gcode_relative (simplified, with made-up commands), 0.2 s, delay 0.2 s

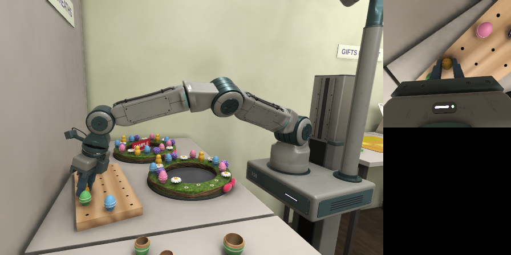R 815 -31 45, 26 -16 -95, -53 -85 0, 25. Base. Camera 753 641 358, -37 -91 -19, -93 37 3

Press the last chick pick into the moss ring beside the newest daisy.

G91 G1 X0.1 Y0.2 Z21.4 A0.0 B0.0 C0.0 S13.0
